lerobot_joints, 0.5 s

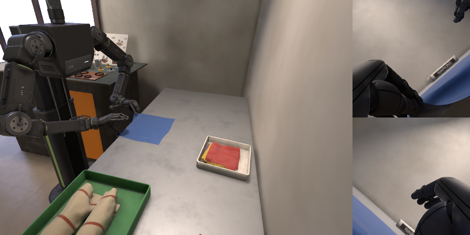R joints 7 41 -78 108 -94 -58 118, 359 -54 847, 78 31 -54, 50 20 84, 81, tips 12 -11 103, 18 89 104, 3 90 105, -11 90 102, -23 88 86. L joints 21 55 -101 106 -92 -69 133, 337 155 811, 72 -31 -62, -57 24 -79, 0, tips 12 -35 106, 18 -43 106, 2 -39 106, -11 -38 102, -23 -39 92. Torso joints 781. Base. Camera 852 -856 1383, -21 85 -48, 97 25 3
{"right_j1.pos": 6.5, "right_j2.pos": 41.2, "right_j3.pos": -78.3, "right_j4.pos": 107.9, "right_j5.pos": -94.0, "right_j6.pos": -58.3, "right_j7.pos": 117.6, "right_grip.pos": 100, "right_thumb_x.pos": 12.3, "right_thumb_y.pos": -10.6, "right_thumb_z.pos": 102.9, "right_index_x.pos": 17.7, "right_index_y.pos": 89.0, "right_index_z.pos": 104.3, "right_middle_x.pos": 3.1, "right_middle_y.pos": 89.6, "right_middle_z.pos": 105.3, "right_ring_x.pos": -10.9, "right_ring_y.pos": 89.8, "right_ring_z.pos": 102.0, "right_little_x.pos": -23.4, "right_little_y.pos": 87.9, "right_little_z.pos": 85.7, "left_j1.pos": 21.0, "left_j2.pos": 55.5, "left_j3.pos": -100.8, "left_j4.pos": 105.8, "left_j5.pos": -91.7, "left_j6.pos": -68.9, "left_j7.pos": 133.3, "left_grip.pos": 0, "left_thumb_x.pos": 11.7, "left_thumb_y.pos": -34.9, "left_thumb_z.pos": 105.7, "left_index_x.pos": 18.1, "left_index_y.pos": -42.8, "left_index_z.pos": 105.7, "left_middle_x.pos": 2.0, "left_middle_y.pos": -38.7, "left_middle_z.pos": 105.6, "left_ring_x.pos": -10.6, "left_ring_y.pos": -38.0, "left_ring_z.pos": 102.4, "left_little_x.pos": -22.6, "left_little_y.pos": -39.4, "left_little_z.pos": 91.8, "t1.pos": 780.6, "forward.pos": 0.0, "left.pos": 0.0, "turn_left.pos": 0.0}

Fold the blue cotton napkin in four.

{"right_j1.pos": 9.2, "right_j2.pos": 44.0, "right_j3.pos": -74.9, "right_j4.pos": 113.0, "right_j5.pos": -86.1, "right_j6.pos": -53.4, "right_j7.pos": 113.6, "right_grip.pos": 100, "right_thumb_x.pos": 12.3, "right_thumb_y.pos": -10.9, "right_thumb_z.pos": 103.7, "right_index_x.pos": 17.6, "right_index_y.pos": 88.5, "right_index_z.pos": 104.4, "right_middle_x.pos": 3.2, "right_middle_y.pos": 89.8, "right_middle_z.pos": 105.2, "right_ring_x.pos": -10.8, "right_ring_y.pos": 89.7, "right_ring_z.pos": 102.0, "right_little_x.pos": -23.1, "right_little_y.pos": 88.2, "right_little_z.pos": 85.7, "left_j1.pos": 21.0, "left_j2.pos": 55.5, "left_j3.pos": -100.8, "left_j4.pos": 105.8, "left_j5.pos": -91.7, "left_j6.pos": -68.9, "left_j7.pos": 133.3, "left_grip.pos": 0, "left_thumb_x.pos": 15.4, "left_thumb_y.pos": -64.3, "left_thumb_z.pos": 92.9, "left_index_x.pos": 15.8, "left_index_y.pos": -26.0, "left_index_z.pos": 98.2, "left_middle_x.pos": 4.0, "left_middle_y.pos": -31.7, "left_middle_z.pos": 101.9, "left_ring_x.pos": -10.6, "left_ring_y.pos": -37.9, "left_ring_z.pos": 102.4, "left_little_x.pos": -23.1, "left_little_y.pos": -40.1, "left_little_z.pos": 91.8, "t1.pos": 780.6, "forward.pos": 0.0, "left.pos": 0.0, "turn_left.pos": 0.0}
